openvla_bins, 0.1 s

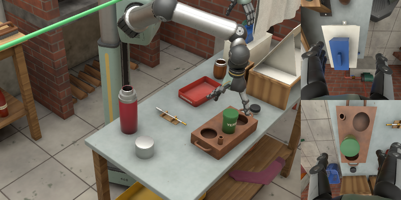R 327 19 1623, 0 80 60, -76 -39 52, 126, tips 0 -72 147, 23 98 134, 0 74 147, -23 98 133. L 464 -432 2104, 1 81 59, -69 -42 58, 126, tips 0 76 145, 23 -74 147, 0 -74 147, -23 -74 147. Base. Camera 1171, 0 -80 -60

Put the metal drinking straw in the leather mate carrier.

128 128 128 128 128 128 255 128 128 128 128 129 127 128 128 128 128 128 128 128 128 128 128 128 128 255 128 128 128 128 128 128 128 128 128 128 128 128 128 128 128
